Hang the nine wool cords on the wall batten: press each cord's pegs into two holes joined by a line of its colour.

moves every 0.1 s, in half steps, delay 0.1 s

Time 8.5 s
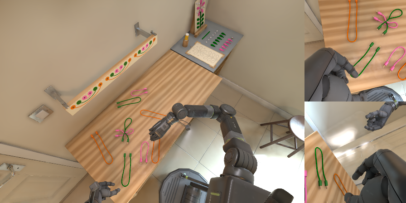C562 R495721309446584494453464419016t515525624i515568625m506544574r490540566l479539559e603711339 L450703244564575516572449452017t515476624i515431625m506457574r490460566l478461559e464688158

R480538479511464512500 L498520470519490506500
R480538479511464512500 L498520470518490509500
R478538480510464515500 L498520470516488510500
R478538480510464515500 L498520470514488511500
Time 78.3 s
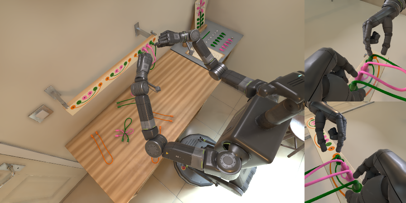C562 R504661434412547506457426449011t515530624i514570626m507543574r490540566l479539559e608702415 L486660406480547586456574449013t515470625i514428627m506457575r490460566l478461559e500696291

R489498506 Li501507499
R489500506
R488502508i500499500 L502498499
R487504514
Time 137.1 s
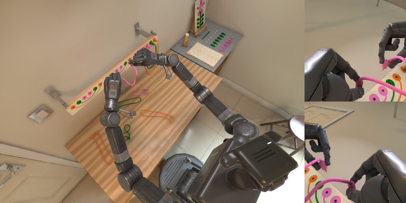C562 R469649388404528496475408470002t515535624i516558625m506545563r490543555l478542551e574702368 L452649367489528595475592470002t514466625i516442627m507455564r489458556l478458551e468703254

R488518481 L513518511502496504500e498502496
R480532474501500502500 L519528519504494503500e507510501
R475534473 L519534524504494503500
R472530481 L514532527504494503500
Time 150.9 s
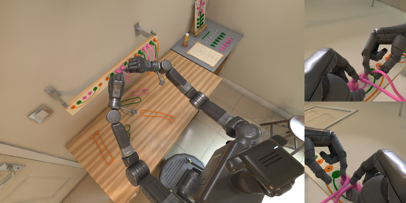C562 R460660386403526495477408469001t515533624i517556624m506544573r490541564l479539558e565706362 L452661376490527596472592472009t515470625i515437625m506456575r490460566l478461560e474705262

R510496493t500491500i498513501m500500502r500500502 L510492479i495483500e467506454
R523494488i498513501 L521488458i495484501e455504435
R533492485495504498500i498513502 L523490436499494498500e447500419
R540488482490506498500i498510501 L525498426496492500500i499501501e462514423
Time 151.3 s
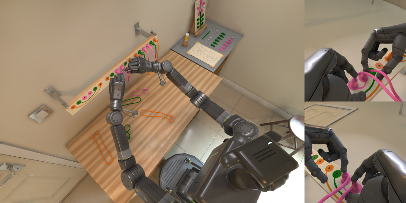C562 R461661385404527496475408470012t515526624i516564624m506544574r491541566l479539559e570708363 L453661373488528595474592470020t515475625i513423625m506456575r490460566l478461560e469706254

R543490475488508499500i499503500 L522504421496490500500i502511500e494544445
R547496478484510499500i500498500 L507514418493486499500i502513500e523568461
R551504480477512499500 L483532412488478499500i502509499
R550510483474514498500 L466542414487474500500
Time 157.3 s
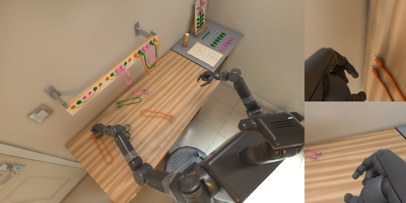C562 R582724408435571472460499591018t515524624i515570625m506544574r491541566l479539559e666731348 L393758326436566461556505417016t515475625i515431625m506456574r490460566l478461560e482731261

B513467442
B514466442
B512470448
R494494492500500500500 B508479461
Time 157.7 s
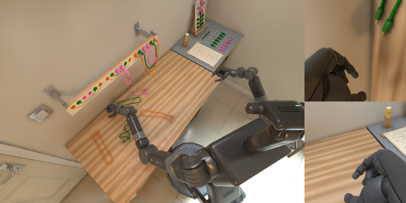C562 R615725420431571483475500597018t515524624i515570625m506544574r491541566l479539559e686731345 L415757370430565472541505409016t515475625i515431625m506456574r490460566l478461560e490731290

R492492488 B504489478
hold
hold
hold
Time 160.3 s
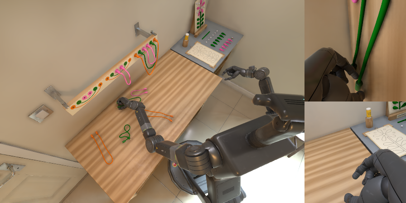C562 R629725422430571488483500599018t515524624i515570625m506544574r491541566l479539559e695731342 L426773387427565481529505405012t512472625i515434625m506456574r490460566l478461560e498733302

Li501506500
Lt503494500i501506500
Lt503494500i501507500
Lt502494500i501508500
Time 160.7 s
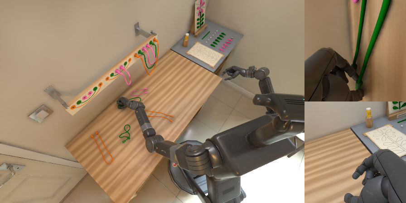C562 R629725422430571488483500599018t515524624i515570625m506544574r491541566l479539559e695731342 L425773387426565481529505405006t513468625i515438626m506456575r490460566l478461560e497733302

Lt502498500i501508499
L500490496t503492497i502510496m500500499l501500499
L503464492t503486495i503516494m500500497r500500497l501500497
L517438480502504499500t503482493i503516493
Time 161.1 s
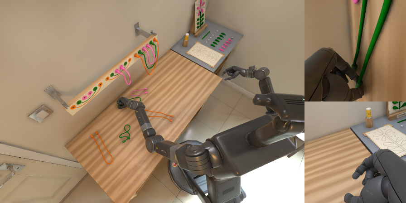C562 R629725422430571488483500599018t515524624i515570625m506544574r491541566l479539559e695731342 L426773387427565481529505405003t514467625i516442627m506456574r490460566l479461560e497733302

L543430457504512498500t501487496i501510496m500500497r500500497
L566436436504518495500t501489497i501509497m500500497r500500497l501499497
L578442425506522495500t501488496i502512496m500500497
L582452424506524495500t501486496i502514495m500500497r500500497
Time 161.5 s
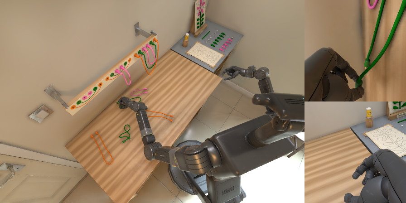C562 R629725422430571488483500598018t515524624i515570625m506544574r491541566l479539559e695731342 L433760380426567487523507403002t514465624i516442626m506456571r490460562l479461556e495736288

L584458423506526495500t502485495i503516494m500500497r500500497l500500498
R493502499 L586458426504524495500t502483494i503518493m500500497l500500498
R478506496 L590456435504524495500t502481494i503519493m500500497r500499497l500500498
R462512493 L594452451506524495500m500500497l500499498
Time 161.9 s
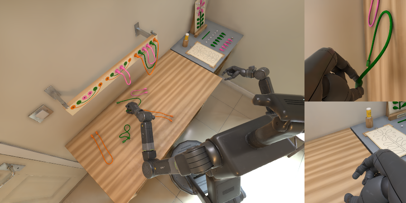C562 R628725422430571488483500598018t515524624i515570625m506544574r491541566l479539559e695731342 L450751366428569503506511401001t514465624i516442626m506456567r490460559l479460553e493737265

R448516491 L599446469506526495500m500500497
R444520491 L597440492506524495500m500499498r499499499
R441520490 L592440517504524495500
R441522490 L586440539506524495500t503482493m500499499r500499499l500499499
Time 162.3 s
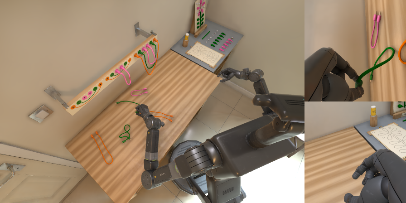C562 R619728420430571488483500598018t515524624i515570625m506544574r491541566l479539559e691734342 L470741360432571519489515402001t513465625i516442626m507456564r490459557l479459552e493734255

R439522491 L580440558506526495500t502485495i503516494r500498499
R452516494 L559452553504520495500t502490497i502511496
R474506498 L529474530i502510497
Lt501491497
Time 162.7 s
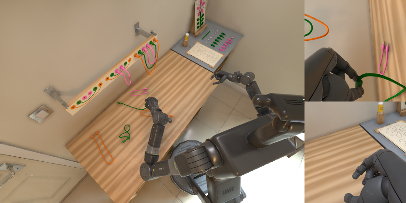C562 R608732418430571488483500599018t515524624i515570625m506544574r491541566l479539559e685738343 L486730370438572532474519405002t514465625i516442626m507455563r490457556l478458551e490734266

Li501510497
Ll500500501
R502500499 Lm500501501r500500501
hold
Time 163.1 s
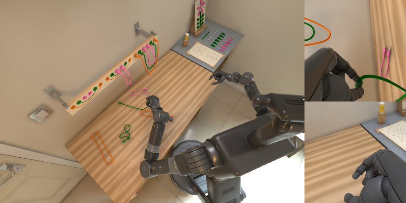C562 R607732417430571488483500598018t515524624i515570625m506544574r491541566l479539559e684738343 L487729371439572532473520406003t514466624i516442626m507455563r490457556l478458551e490734267

hold
L499500503
hold
hold
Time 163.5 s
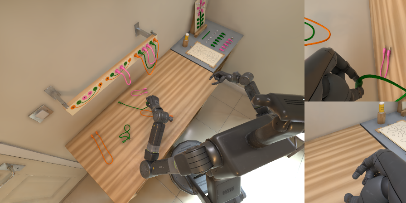C562 R607733417430571488483500599018t515524624i515570625m506544574r491541566l479539559e684738343 L487729371439572532473520406002t514466624i516442626m507456564r490457557l478458552e490734267

hold
hold
R476506497 L525474527504510498500
R453516493 L549450556505520497500
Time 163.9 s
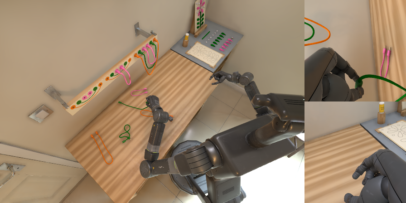C562 R607733417430571488483500599018t515524624i515570625m506544574r491541566l479539559e684738343 L487729371439572532473520406002t514466624i516442626m507456564r490457557l478458552e490735268

R438522489 L562432572506526495500
R439522491 L559430571506526495500t502489497
R440520488 L554422564506524495500
R442518487 L551416559506524495500t502488497i502512496m500499499r500500499
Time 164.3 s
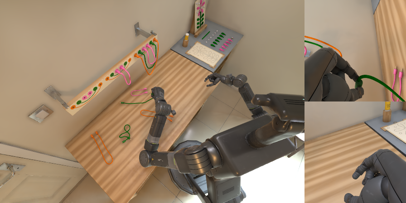C562 R596737416430571488483500598018t515524624i515570625m506544574r491541566l479539559e678741343 L497718384446572544460524412002t514465624i516442626m507456564r490457557l478458552e489732284

R442518487 L545408556506526495500t501490497i502511496
R443520489 L540404551507526496500i502510497
R440520488 L537398549509526495500
R440520488 L535400545508526494500i501509497
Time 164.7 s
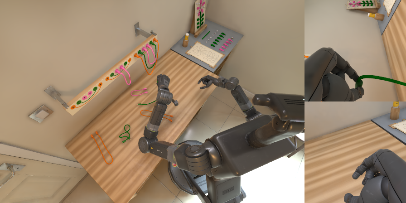C562 R585741413430571488483500599018t515524624i515570625m506544574r491541566l479539559e669744343 L507700397457571555446529421002t514466625i516442626m507455563r490457556l478458552e488724302

R440520488 L529408539506524495500i501511496
R442520487500500500500 L523422531506524495500i501510497
R442518487 L514438518509524495500
R442518487 L504452503509526495500
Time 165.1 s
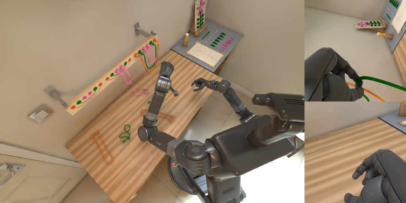C562 R572745411430571488483500598018t515524624i515570625m506544574r491541566l479539559e660747342 L513682406470570565434534433002t514466624i516442626m507455563r490457556l478458552e488713315

R442518487 L498464496509526495500m500501501
R442518487e476498510 L495474496506524495500e497496499
R442520487e493490526 L496480497506524495500
R443520489e491488525 L499482498506524495500
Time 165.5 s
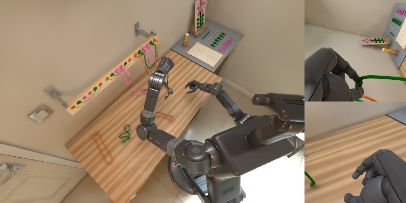C562 R560749409430571488482500598018t515524624i515570625m506544574r491541566l479539559e652747342 L514674406484567572425540447002t514465624i516442626m507455563r490457556l478458552e486710316

R444520488e483490524 L499484498507524496500
R442518487e483486527 L498484496507524496500
R443520487e484484533 L498484496505522497500
R444518488e481482532 L501482497503516496500
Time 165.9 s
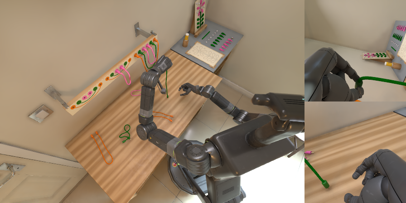C562 R548754406431571488482500598018t515524624i515570625m506544574r491541566l479539559e650745347 L514671407499564577419544462002t514465624i516442626m507456564r490457556l478458552e486710316

R449518488e474488520 L502478499502510499500
R457512491e467496506 L502470499502504499500
R469508492e471500497 L503462496
R481504494e480502497 L503460496
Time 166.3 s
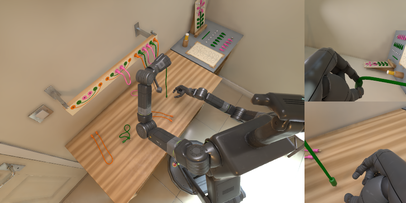C562 R537758404430571488482500598018t515524624i515570625m506544574r491541566l479539559e645743351 L514667407506563578416546470002t514465624i516442626m507456564r490457556l478458552e486707318

R492502497500500500500e490500498 L504472498
Re496500500 L504488500
hold
hold
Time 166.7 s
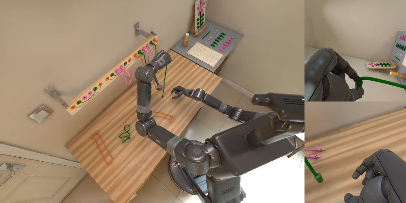C562 R534759404430571488482500598018t515524624i515570625m506544574r491541566l479539559e642743351 L514662406506563578417546470002t514465624i516442626m507456564r490457556l478458552e486704320

hold
hold
hold
R506498499 L507496496
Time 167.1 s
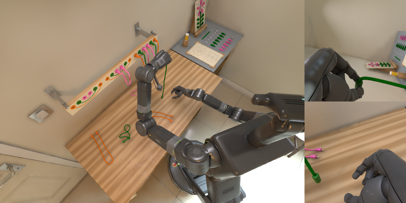C562 R534759404430571488482500598018t515524624i515570625m506544574r491541566l479539559e642743351 L514662407506563578417546470002t514465624i516442626m507456564r490457556l478458552e486704320

hold
hold
hold
hold
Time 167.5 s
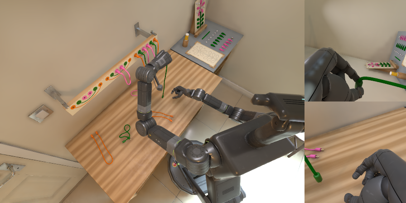C562 R535759404430571488482500598018t515524624i515570625m506544574r491541566l479539559e643743351 L514662406506563578417546470002t514465624i516442626m507456564r490457556l478458552e486704320

hold
hold
hold
hold
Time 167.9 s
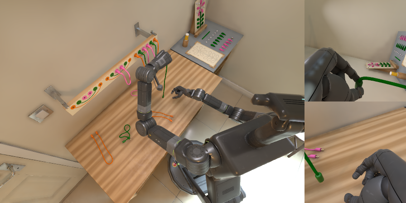C562 R535759404430571488482500598018t515524624i515570625m506544574r491541566l479539559e643743351 L514662406506563578417546470002t514465624i516442626m507456564r490457556l478458552e486704320

hold
hold
hold
hold
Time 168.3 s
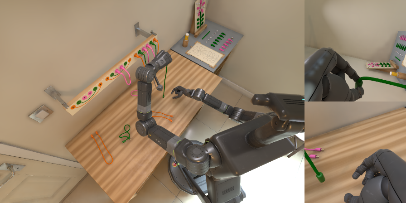C562 R535759404430571488482500598018t515524624i515570625m506544574r491541566l479539559e643743351 L514662406506563578417546470002t514465624i516442626m507456564r490457556l478458552e486704320

hold
hold
hold
hold
R476496497499500503500
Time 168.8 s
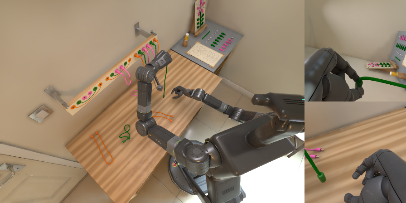C562 R535759404430571488482500598018t515524624i515570625m506544574r491541566l479539559e643743351 L514662406506563578417546470002t514465624i516442626m507456564r490457556l478458552e486704320

R450496494498500505500
R430496491497500508500
R429498489497500508500 L501498497
R442498492497500508500
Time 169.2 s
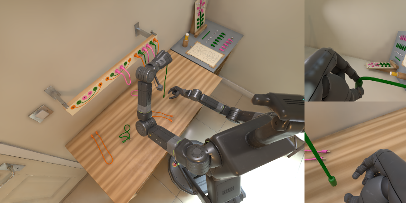C562 R526759403428568487482501598018t515524624i515570625m506544574r491541566l479539559e635742350 L514662406506563578417546470002t514465624i516442626m507456564r490457556l478458552e486704320

R461498493499500507500
R483498498
hold
hold
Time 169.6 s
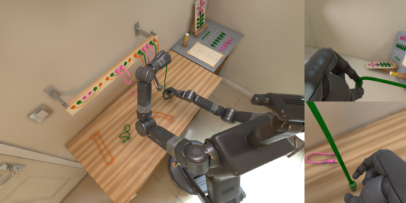C562 R517759401425565486482501598018t515524624i515570625m506544574r491541566l479539559e628741349 L514662406506563578417546470002t514465624i516442626m507456564r490457556l478458552e486704320

hold
hold
R506496499498500501500t500504500i500495500
R511494499499500503500
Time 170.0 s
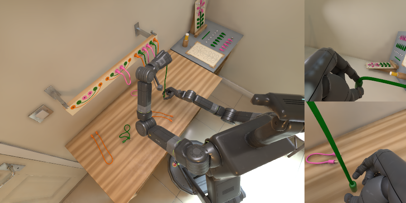C562 R517759402425565486482501598018t515524624i515570625m506544574r491541566l479539559e627741349 L514662406506563578417546470002t514465624i516442626m507456564r490457556l478458552e486704320

R509496500499500503500t500504500i500495500
R504500500t500504500i500495500
Ri500495500
Rt500503500i500494500
